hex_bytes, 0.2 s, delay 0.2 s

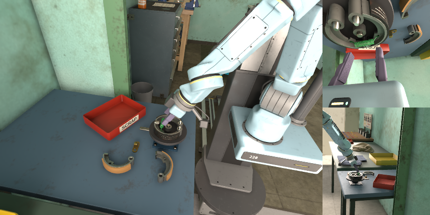R 37 390 440, -48 87 7, -17 -1 -99, 48. Camera 1273, 3 61 79, 100 -6 0

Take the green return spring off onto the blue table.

8057FC7FC7F57FB80153F
